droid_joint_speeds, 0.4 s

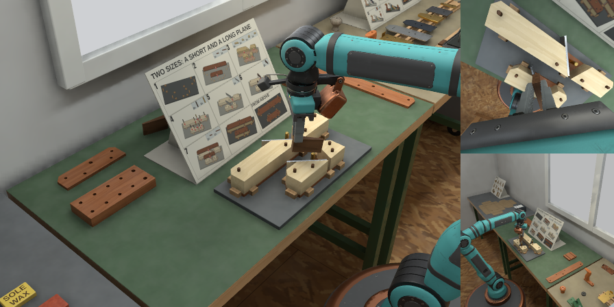R joints 19 -22 117 0 86 147, 407 -117 982, -1 0 -100, 26 -97 0, 16. Base. Camera 340 978 1730, 17 -79 -60, -98 -20 -1

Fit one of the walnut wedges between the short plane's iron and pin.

[0.01, 0.00, 0.05, 0.01, -0.06, 0.02, 1.00, 0.000, 0.000, 0.000]
